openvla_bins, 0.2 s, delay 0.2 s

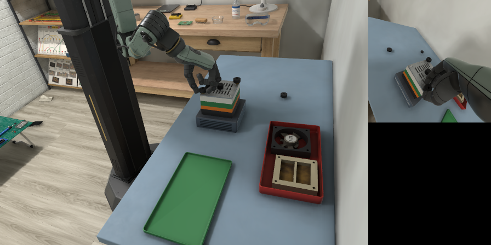R 61 -117 931, 12 80 59, 99 -14 0, 20, tips 20 37 149, 31 76 150, 8 76 150, -13 48 80. Camera 623, -12 -79 -60

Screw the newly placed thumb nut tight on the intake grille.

128 128 128 135 172 161 1 128 128 128 128 128 128 128 127 128 128 128 126
